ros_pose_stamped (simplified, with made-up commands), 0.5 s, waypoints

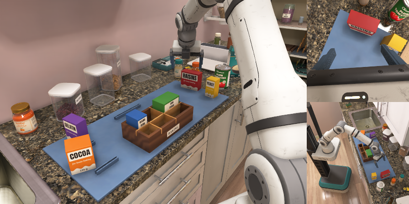R 731 -207 157, 32 -23 -92, -57 -82 1, 109. Camera -93 297 503, 81 -33 -48, -39 -92 -2
pose: {position: {x: 0.7312, y: -0.2070, z: 0.1571}, orientation: {x: 0.935, y: -0.291, z: 0.192, w: 0.065}}
gripper: {position: 0.1090}

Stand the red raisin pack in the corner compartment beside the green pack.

pose: {position: {x: 0.7882, y: -0.2739, z: 0.1336}, orientation: {x: 0.844, y: -0.473, z: 0.219, w: 0.122}}
